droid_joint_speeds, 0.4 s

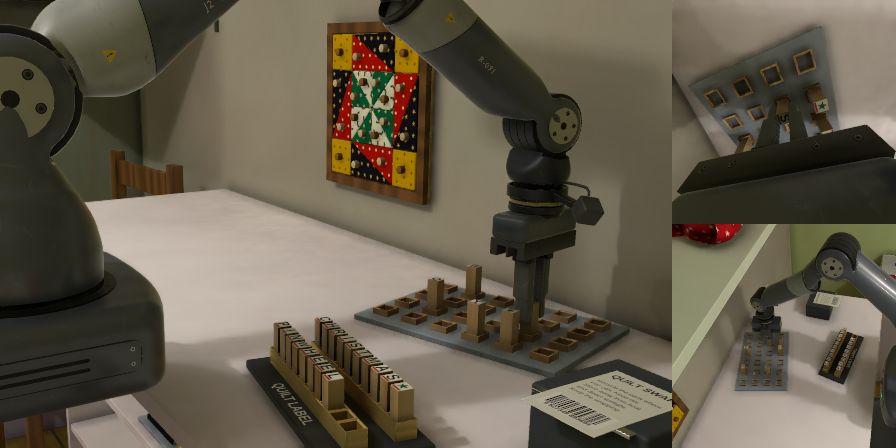R joints 8 65 62 0 54 -109, 624 -77 45, 0 0 -100, -98 -19 0, 15. Torso joints 580. Base. Camera -77 -730 351, 53 82 -21, 84 -54 1

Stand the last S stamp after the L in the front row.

[0.00, -0.05, 0.01, 0.00, 0.04, -0.16, 1.00, 0.000, 0.000, 0.000, 0.000]
